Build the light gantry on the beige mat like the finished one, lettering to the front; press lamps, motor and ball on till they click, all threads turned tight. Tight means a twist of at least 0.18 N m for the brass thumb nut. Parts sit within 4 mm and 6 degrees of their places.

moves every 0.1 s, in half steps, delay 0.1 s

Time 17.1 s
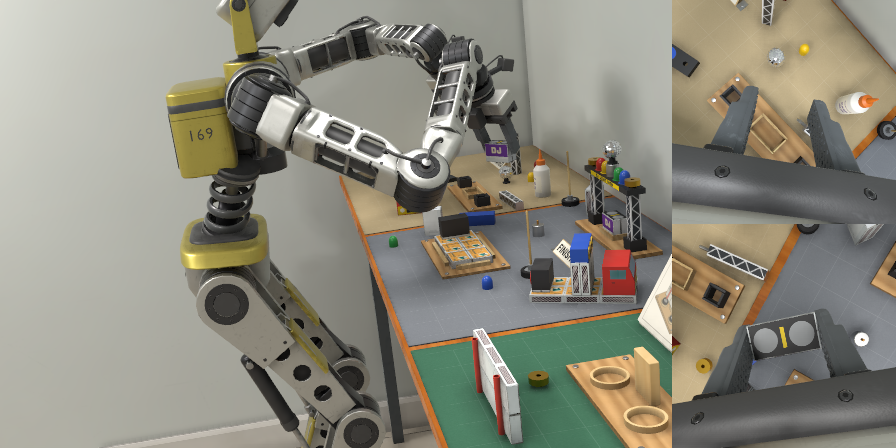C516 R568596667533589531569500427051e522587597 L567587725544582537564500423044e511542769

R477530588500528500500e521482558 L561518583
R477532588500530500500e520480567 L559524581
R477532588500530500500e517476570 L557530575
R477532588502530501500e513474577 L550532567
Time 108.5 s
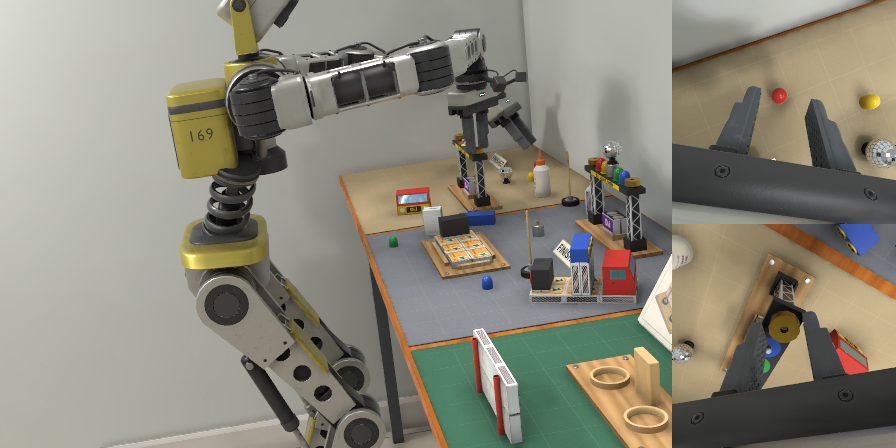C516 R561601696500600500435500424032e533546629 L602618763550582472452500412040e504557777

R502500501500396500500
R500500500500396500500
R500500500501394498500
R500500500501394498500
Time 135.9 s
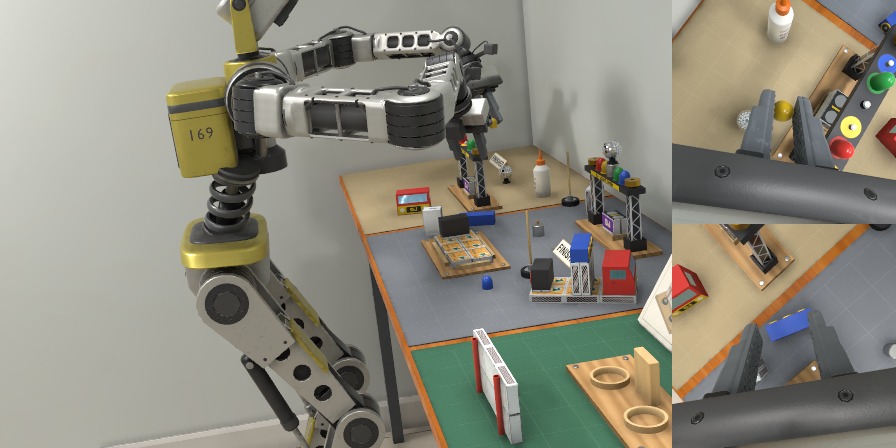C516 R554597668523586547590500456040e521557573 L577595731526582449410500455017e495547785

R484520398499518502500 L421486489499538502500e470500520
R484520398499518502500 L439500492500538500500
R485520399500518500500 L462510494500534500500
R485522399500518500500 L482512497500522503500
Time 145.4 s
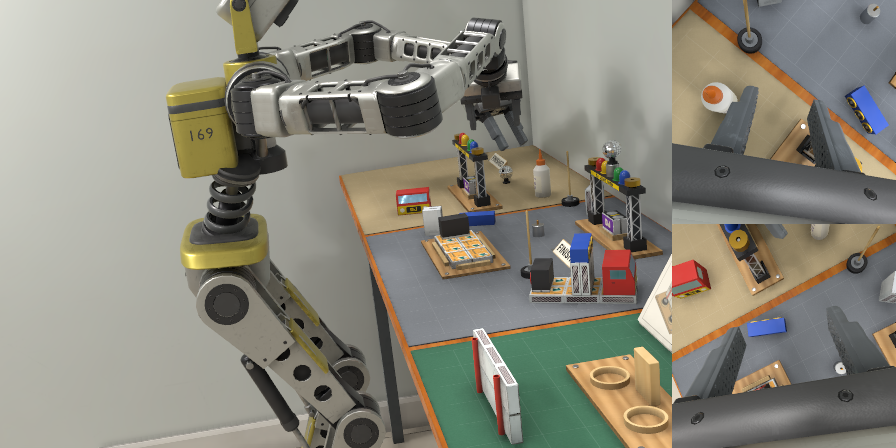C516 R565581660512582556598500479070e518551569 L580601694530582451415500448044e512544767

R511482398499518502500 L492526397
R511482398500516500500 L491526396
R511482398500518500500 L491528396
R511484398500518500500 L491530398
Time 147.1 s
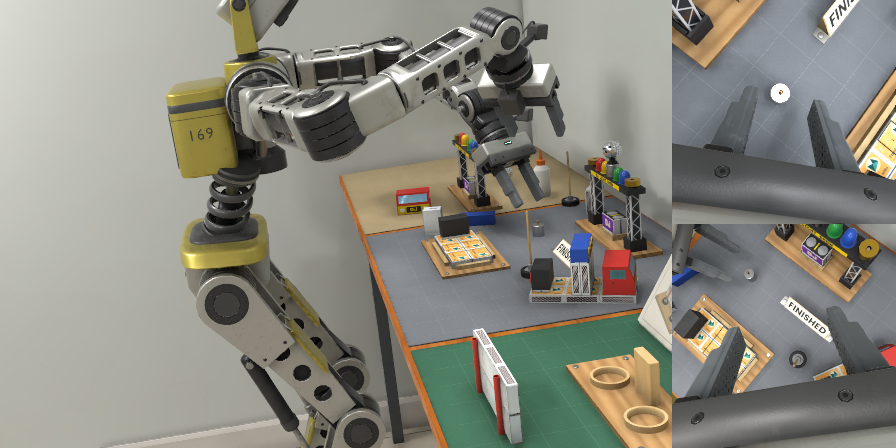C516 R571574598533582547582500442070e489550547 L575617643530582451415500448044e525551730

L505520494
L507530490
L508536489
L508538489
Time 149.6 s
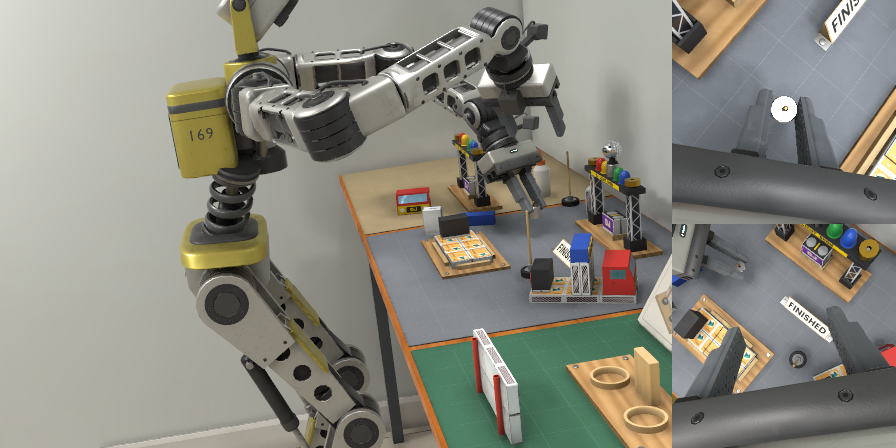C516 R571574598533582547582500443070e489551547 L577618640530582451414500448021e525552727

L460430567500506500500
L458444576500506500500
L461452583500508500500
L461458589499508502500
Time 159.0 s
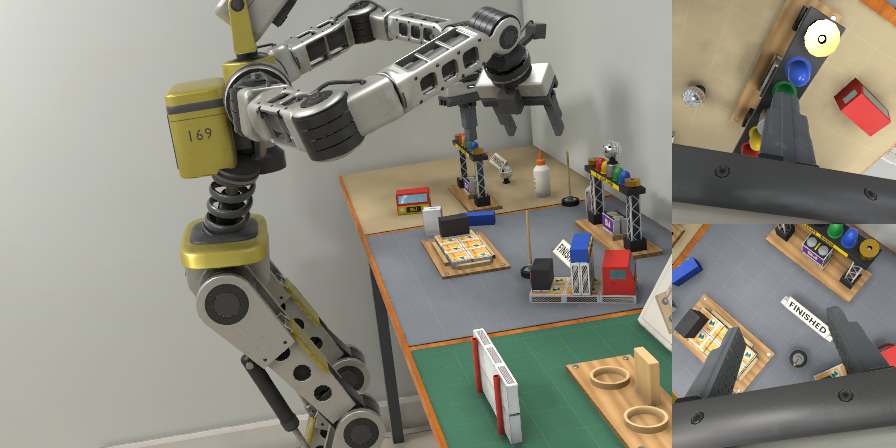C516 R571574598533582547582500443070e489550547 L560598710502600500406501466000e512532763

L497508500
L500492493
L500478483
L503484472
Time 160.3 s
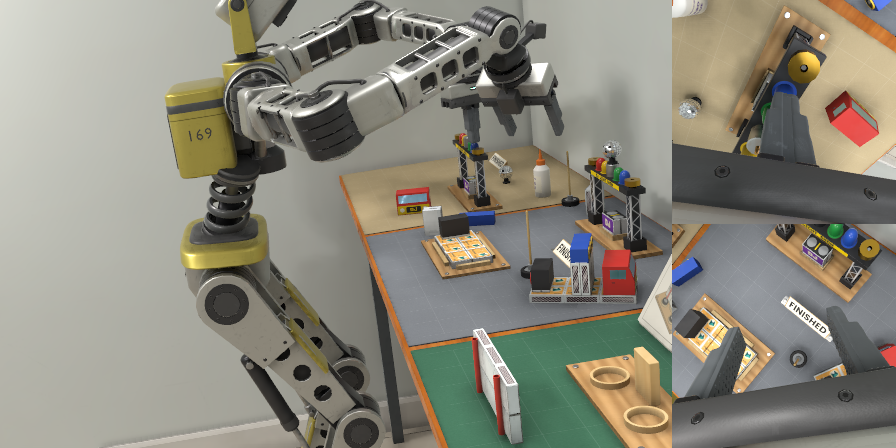C516 R571574598533582547582500443070e489550547 L560598704502600500406502466000e515532759

L499522502
L499508502
L499488502
L498468506e493478502
L498466526
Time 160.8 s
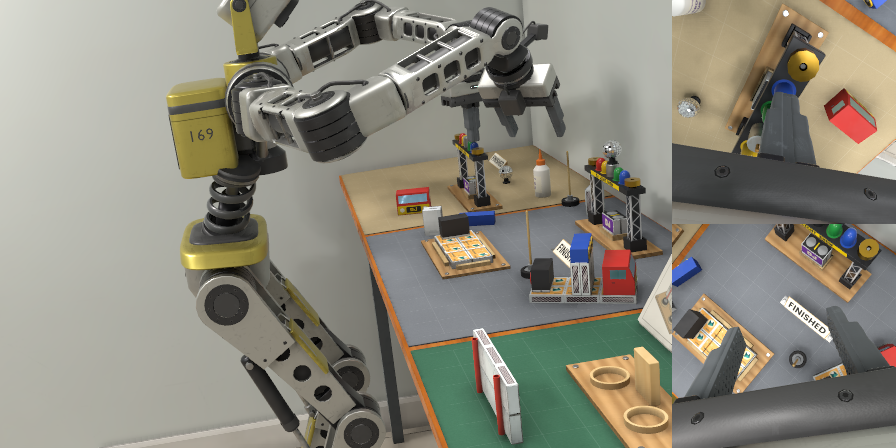C516 R572574598533582547582500442070e489551547 L560596704500600500406500466000e514532759

L495480546500500500512
L497498558
L497506555
L496518535
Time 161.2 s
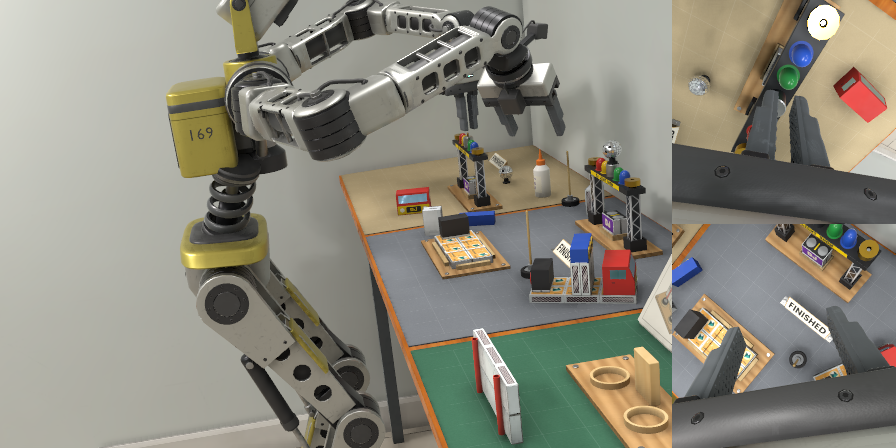C516 R571574598533582547582500443070e489550547 L560592712500600500406500466012e510529764

L499526514
L500530503
L500528500
L499526502
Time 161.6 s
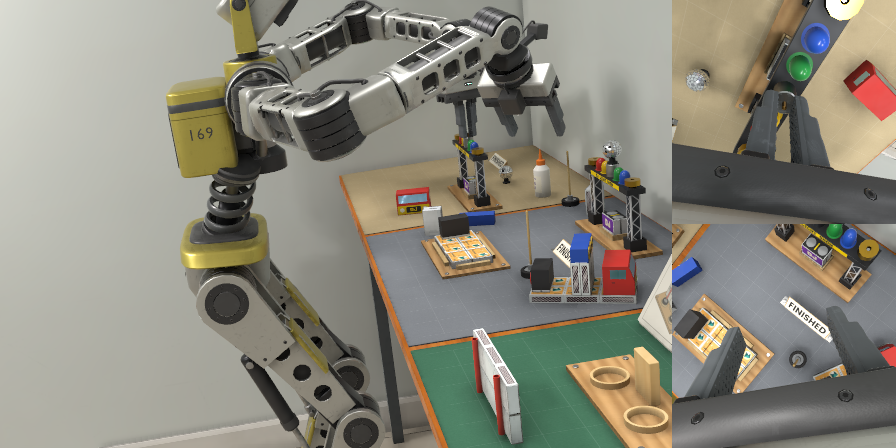C516 R571574598533582547582500443070e489550547 L559598717500600500406500466012e509532768

L499530502
L499532502
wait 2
L499520502
L499506502
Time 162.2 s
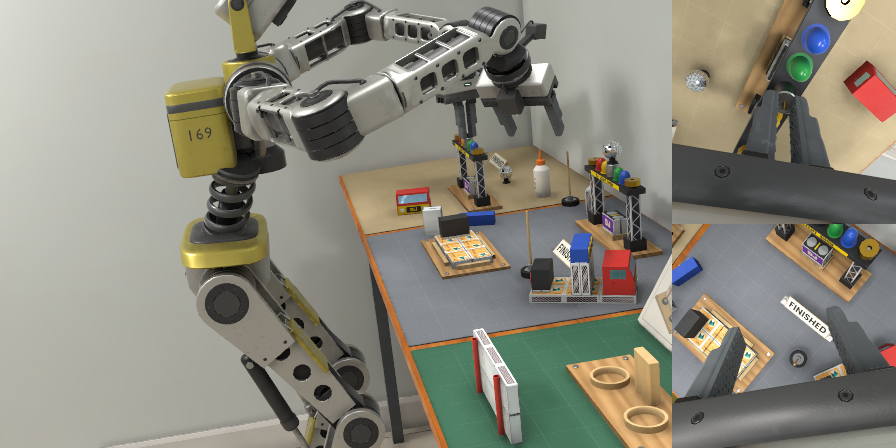C516 R571574598533582547582500443070e489550547 L559598717501600500406501466012e509532768

L500480503
L506454509498500499500
L522444527491496496500
L539458549482492494540
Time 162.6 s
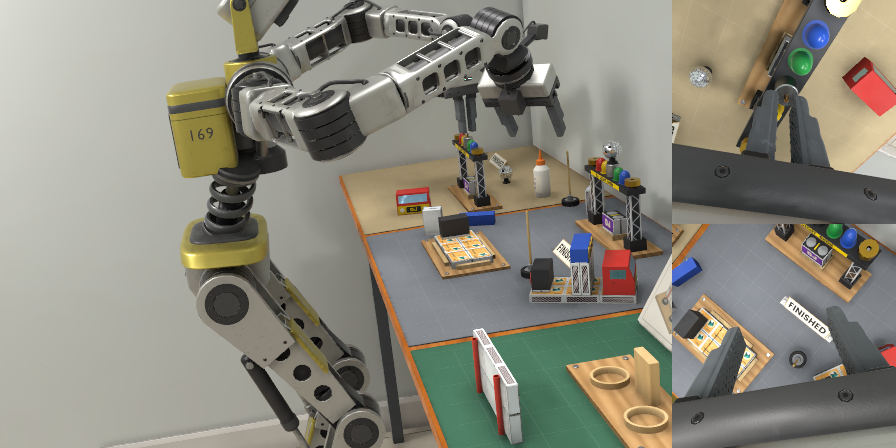C516 R572574598533582547582500443070e489550547 L560593718500600500406500466012e508531768

L551482565477490490540
L555506573477490490530e478522533
L553528569479492492500
L549548561480492490500
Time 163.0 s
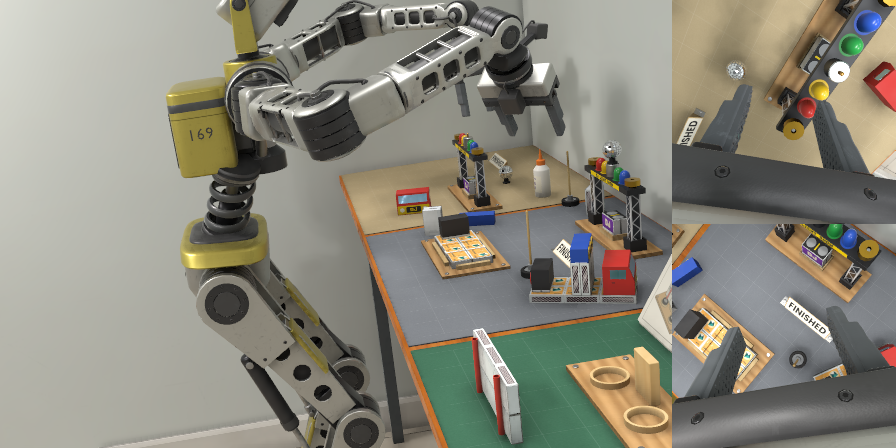C516 R571574598533582547582500443070e489550547 L569588731507599485408500460053e503533775

L539568549478490489500
L529580534478490489500
L520584520480490487500
L514578508480490487500
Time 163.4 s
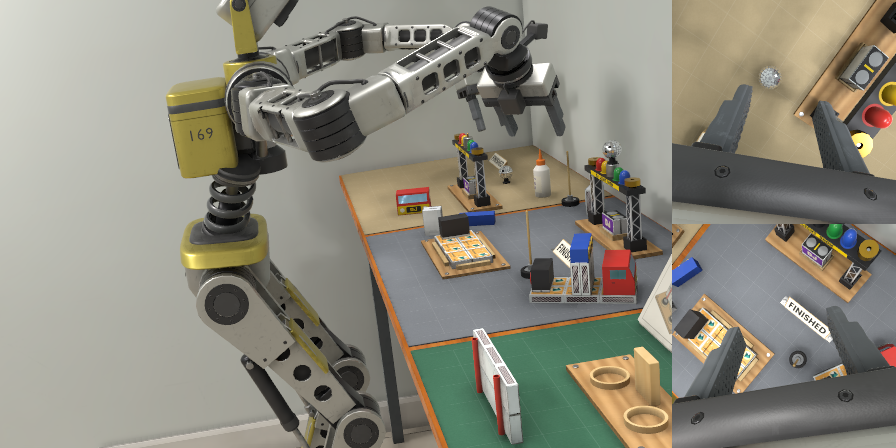C516 R571574598533582547582500443070e489550547 L578602742515594470411500454053e501544780

L507556500480492487500
L504532498481492488500
L501514498488494493500
hold
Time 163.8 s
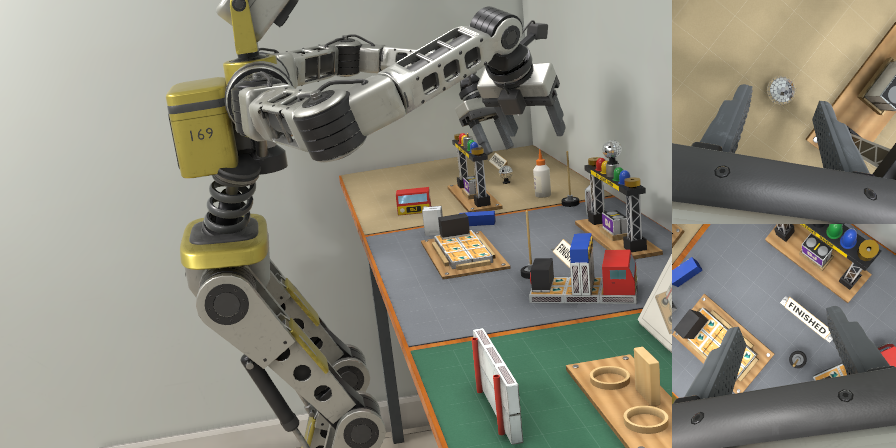C516 R571574598533582547582500443070e489550547 L580614743525588459414500449053e497553784

hold
hold
L502510497
L506522492
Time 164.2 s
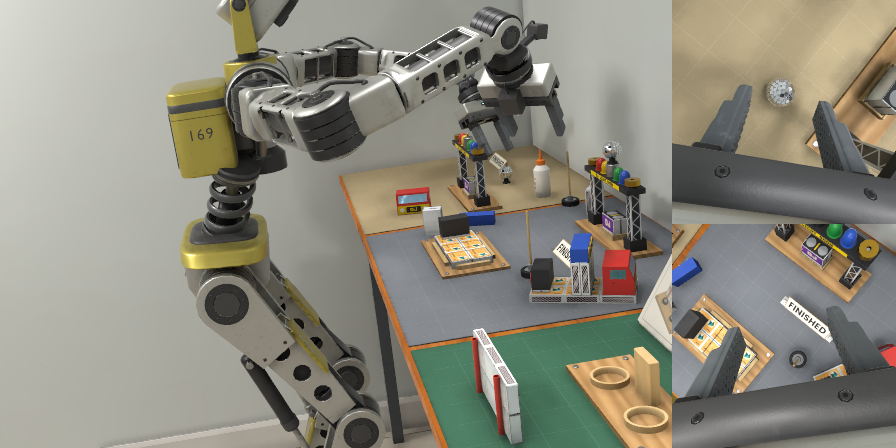C516 R571574598533582547582500443070e489550547 L580615742527586456415500447053e497553784

L507534488
L507540488
L507542488
L507538488
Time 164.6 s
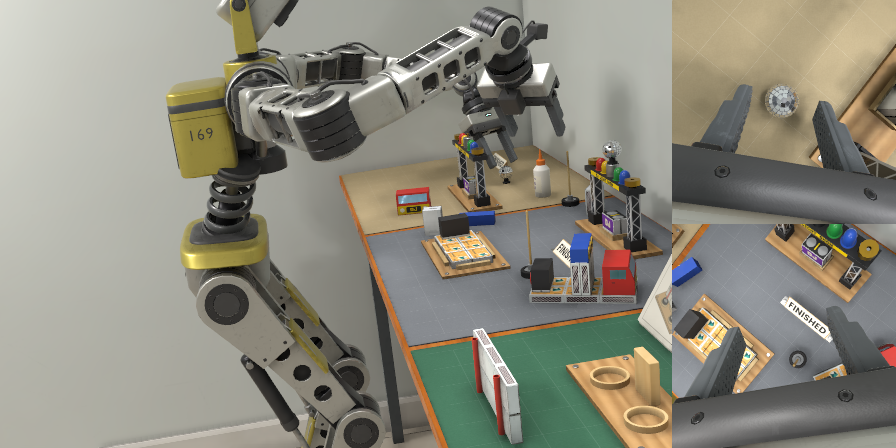C516 R571574598533582547582500443070e489550547 L582622740527586456415500448053e499557782

L506532489
L505526494
hold
L501504498
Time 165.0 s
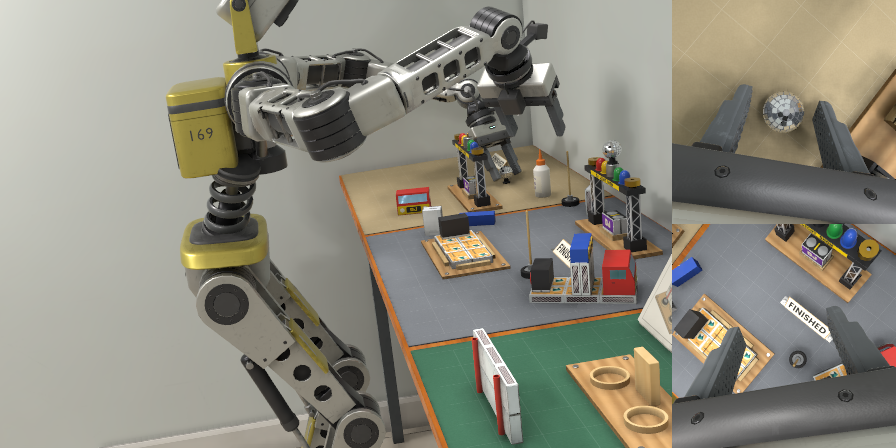C516 R571574598533582547582500443070e489550547 L583629738527586456415500447053e501560779

hold
hold
L500500500500500500475
hold
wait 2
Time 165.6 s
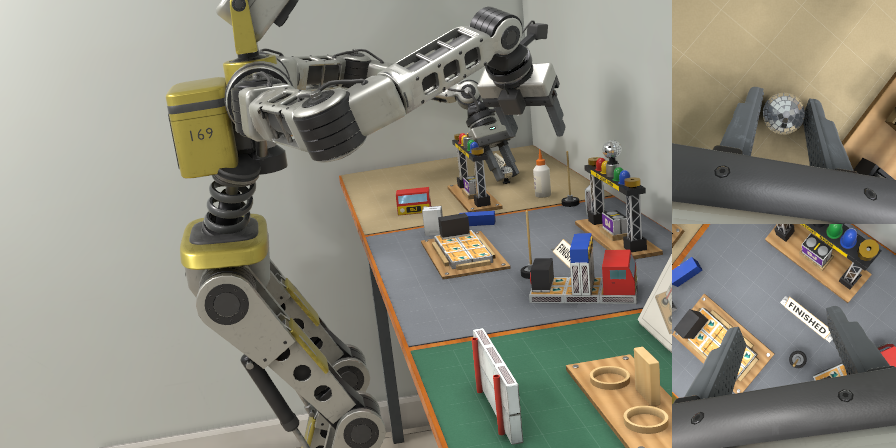C516 R571574598533582547582500443070e489550547 L583629738527586456415500447036e501560779

hold
hold
L500488500500500500497e502484501
L500472500e499478504
L500446500500494500497
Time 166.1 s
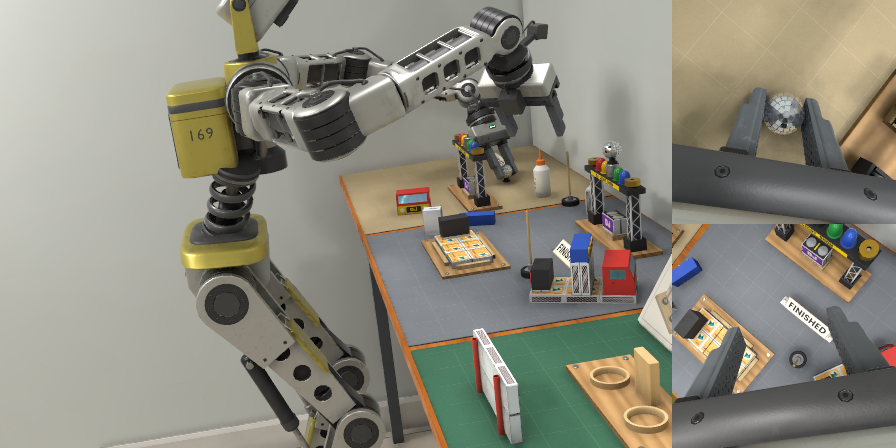C516 R571574598533582547582500443070e489550547 L583628738527586456415500447031e502559779

L497426500500488500500
L495410496500482500500
L490404493500478500500
L482404487500476500497
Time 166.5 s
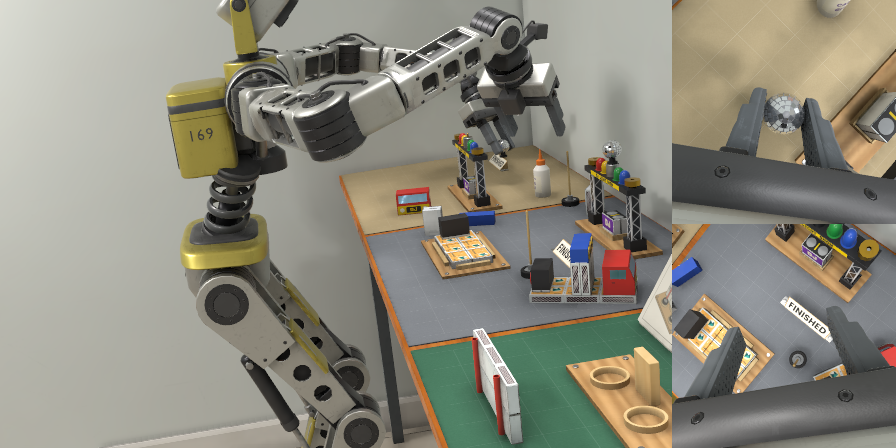C516 R571574598533582547582500443070e489550547 L582611737532586459421500439031e499551783

L468412479500474500500
L452430467500474500500
L438446456499476502500
L431454451499476502500e472462511
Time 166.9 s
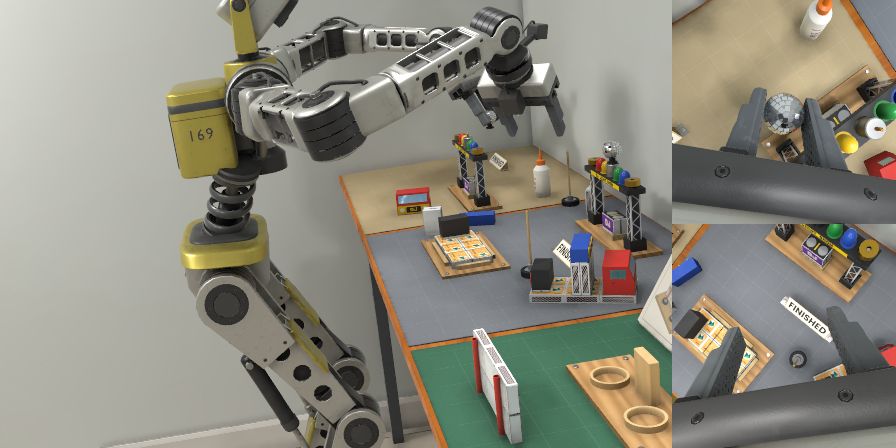C516 R571574598533582547582500443070e489550547 L574593732539586466434501425031e492541787

L430458450499474502500
L431466451499474502500
L439480457500474500500
L462500474500480500500
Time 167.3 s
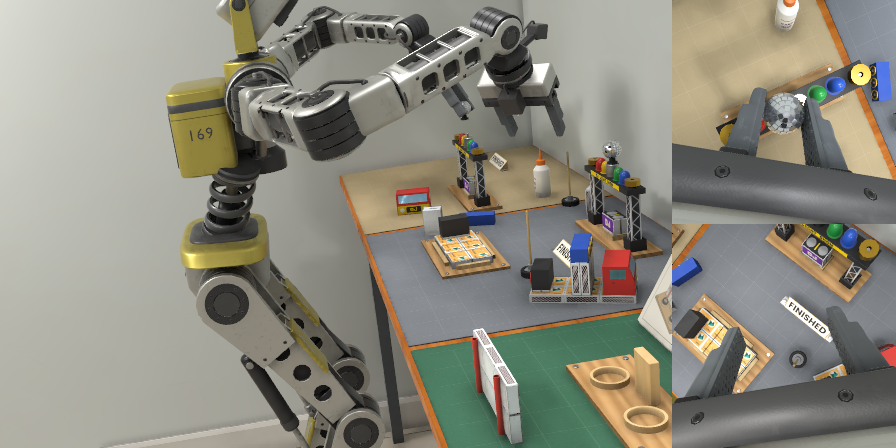C516 R571574598533582547582500443070e489550547 L559585721545586474449500414031e486534789

L482514487499486502500
L494514495499492502500
hold
hold
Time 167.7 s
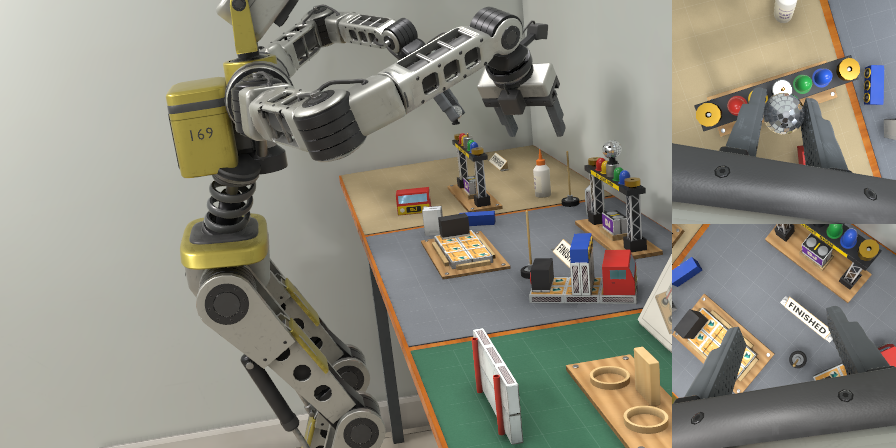C516 R571574598533582547582500443070e489550547 L555587719547585478457500410031e487533789

hold
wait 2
L511502496
L522504491
L527512488
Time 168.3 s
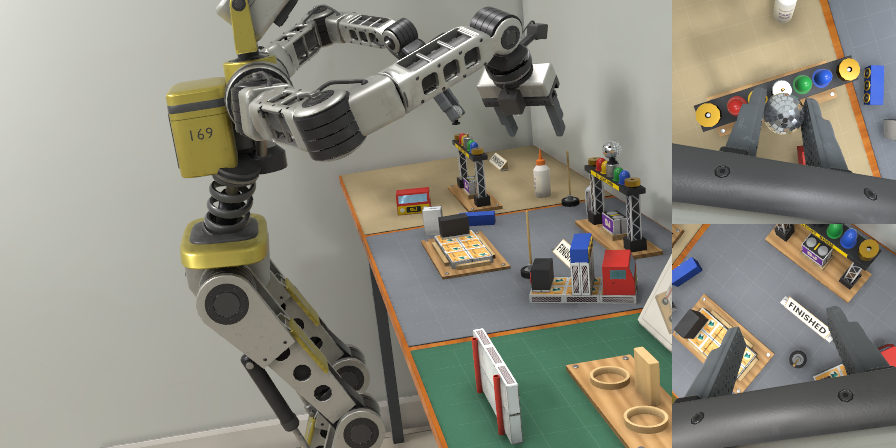C516 R571574598533582547582500443070e489550547 L556587718547586478457500410031e487533788

L524520488
L515524494
L505524496
L500522500
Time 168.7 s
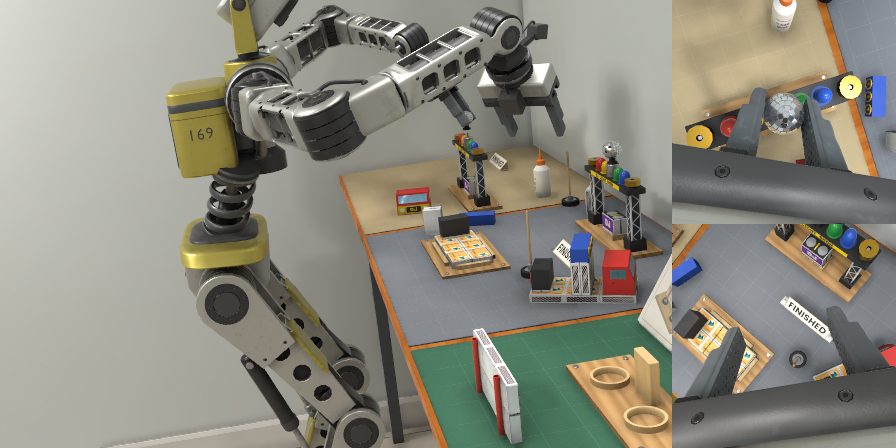C516 R571574598533582547582500442070e489550547 L561590716547586478457500410031e492534785

L500518500
L500510500
hold
hold
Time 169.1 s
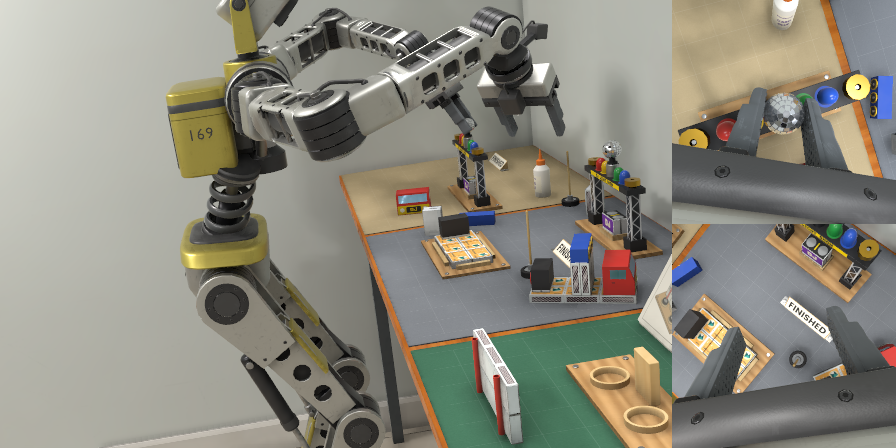C516 R571574598533582547582500443070e489550547 L561594716547585478457500410031e493535785

L499504502500500503512
hold
L500502500500500500500
hold
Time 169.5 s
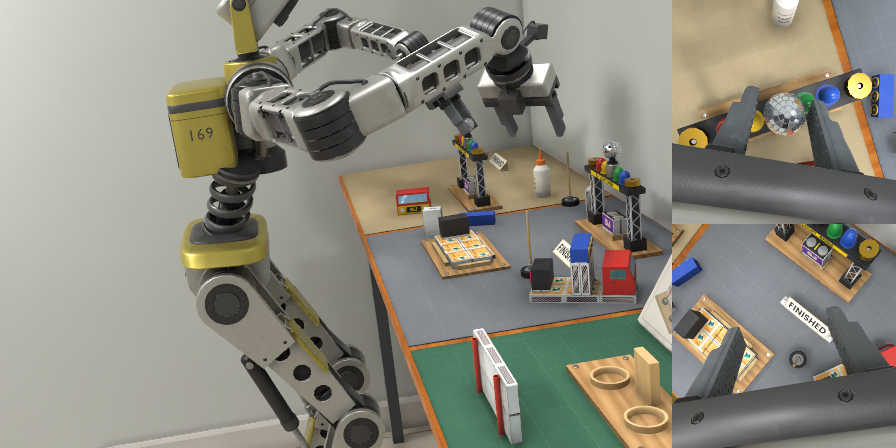C516 R571574598533582547582500443070e489550547 L561594716546586478457500410043e493535785

L500496500
L498488503e494488501
L492476504
L486464505
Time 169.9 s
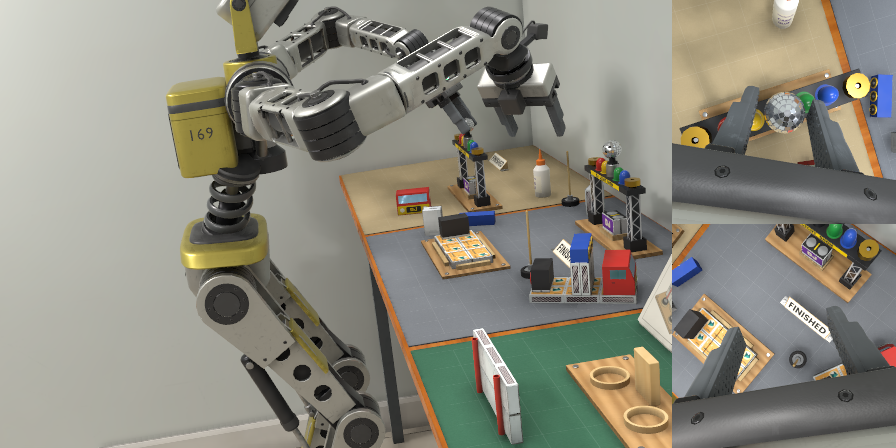C516 R572574598533582547582500443070e489550547 L561593716547586478457500410043e492534785

L486458505500500503500
L491466506506500515500
L496480505512500527500
L501490498516500532500
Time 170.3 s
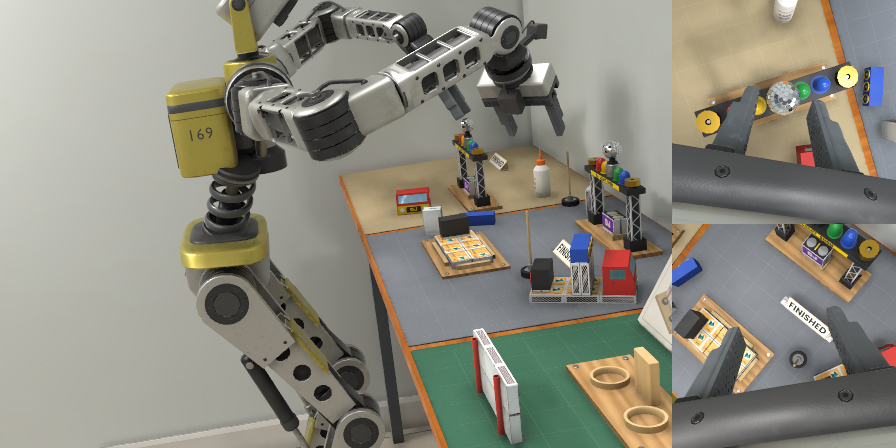C516 R571574598533582547582500443070e489550547 L558586718543588480458500409043e491531786

L502494497516500532460
L505496496516500532460
L507498498516500532462
L504504498516500532500
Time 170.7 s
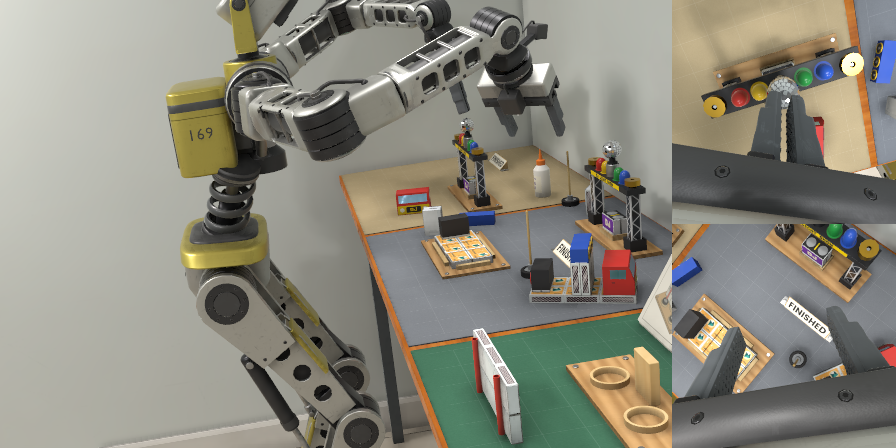C516 R571574598533582547582500442070e489550547 L559584717517598492457500410000e500526776

L500510500513500530500
L500516500508500519500
L500520500
L499522502
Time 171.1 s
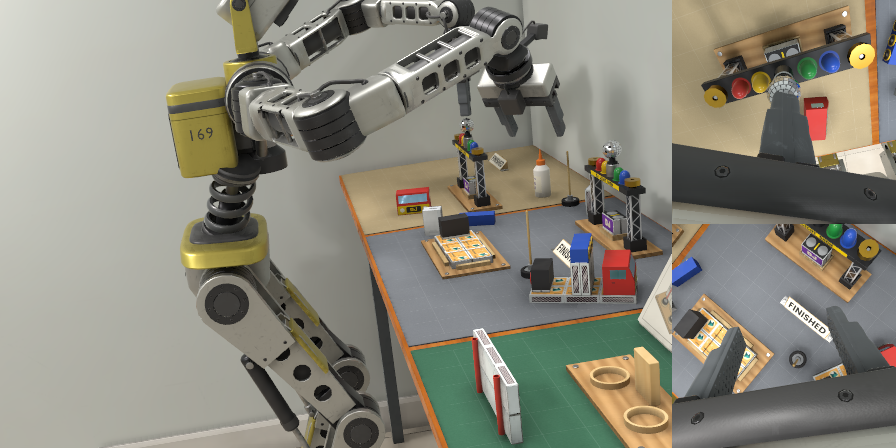C516 R571574598533582547582500443070e489550547 L559586717499600500457500410000e507526767

L500522500e500502500
L500526500
L499530502
L499532502
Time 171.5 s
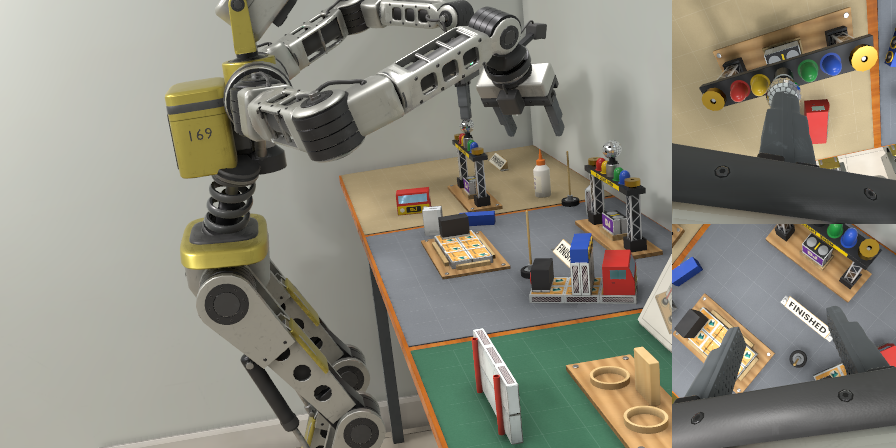C516 R571574598533582547582500443070e489550547 L559587717501600500457500410000e507526767

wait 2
L499520502
L499506502
L499488502
L500470500498498499500
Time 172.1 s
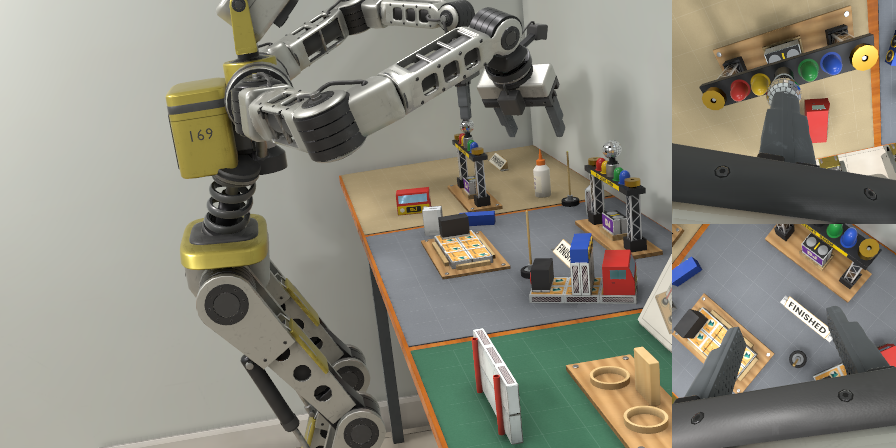C516 R571574598533582547582500443070e489550547 L559587717500600500457500410000e507526767

L498462499496492489500
L495466496493484480540
L492472497491480476540
L490476497491480476540
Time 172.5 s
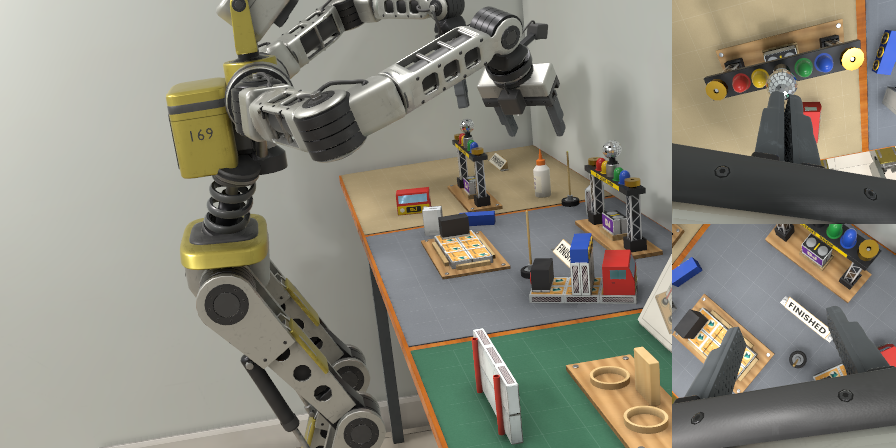C516 R571574598533582547582500443070e489550547 L558580716510599497465500406018e504523770

L487478498492482474536
L487478498492482474500
L485478496494480475500
L484478498495480476500
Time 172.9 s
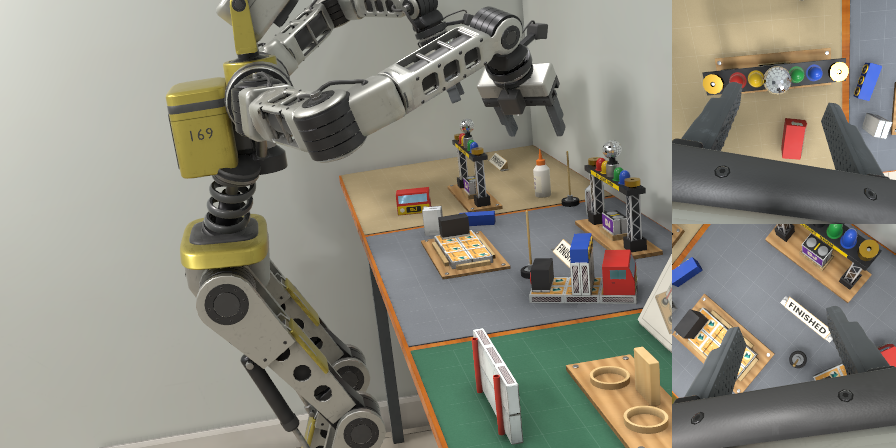C516 R571574598533582547582500443070e489550547 L556575716530595493479500402070e496521776

L483480500496480475500e471484516
L484480501498480473500e473484512
L483480500498480473500e476486509
L483484500499480474500e482488507
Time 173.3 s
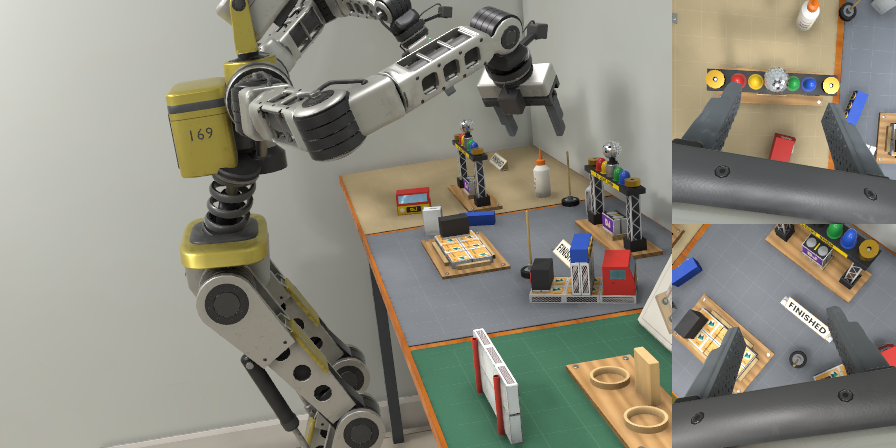C516 R571574598533582547582500443070e489550547 L552571716546589496492500400070e490518780

L484490501499480474500e490488500
L489496502501482476500
L493498502501490486500
L497500500
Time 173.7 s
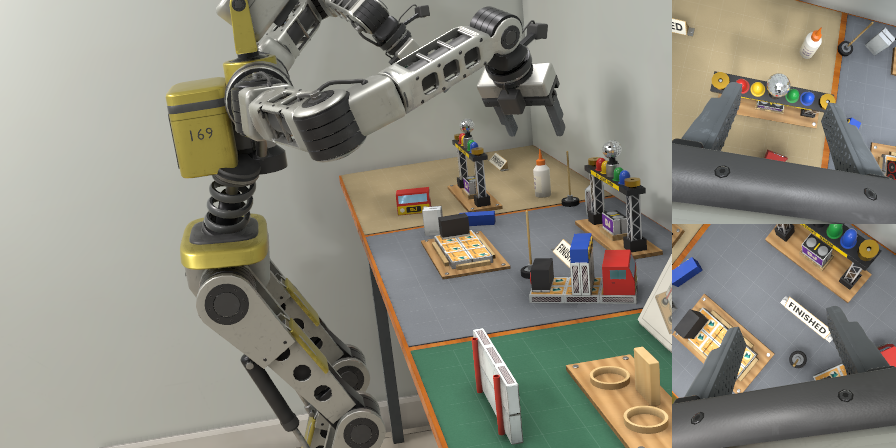C516 R571574598533582547582500443070e489550547 L549568716564577505507500400070e488516780

hold
hold
hold
hold
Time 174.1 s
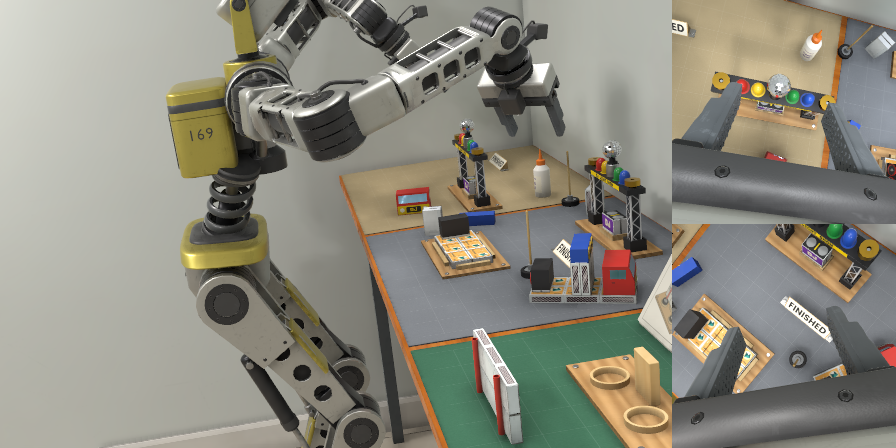C516 R571574598533582547582500443070e489550547 L549568716564577505507500400070e488515780

hold
hold
hold
hold
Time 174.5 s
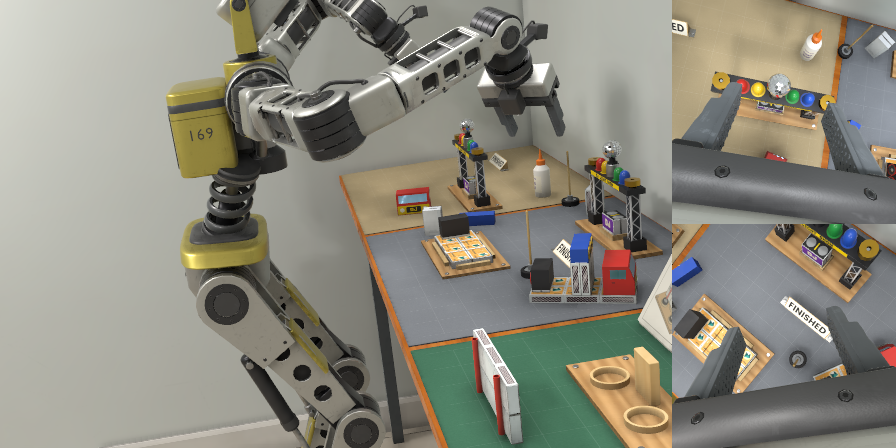C516 R571574598533582547582500443070e489550547 L549568716564577505507500400070e488516780

done
